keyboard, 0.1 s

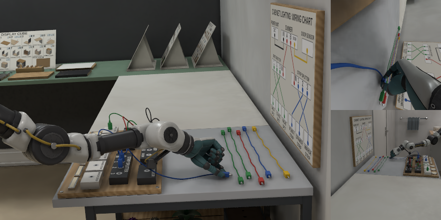R 132 528 1277, 71 67 -21, 28 0 96, 0, tips 15 36 124, 16 58 125, 6 44 70, -10 40 62, -21 40 56. Base. Camera 1363, -1 25 97, 100 6 0

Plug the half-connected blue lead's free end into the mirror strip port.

> a6 r21 i2 e1 j2 x1 thumb 0 -4 1 index -1 5 2 middle 0 0 -2 ring 0 0 -2
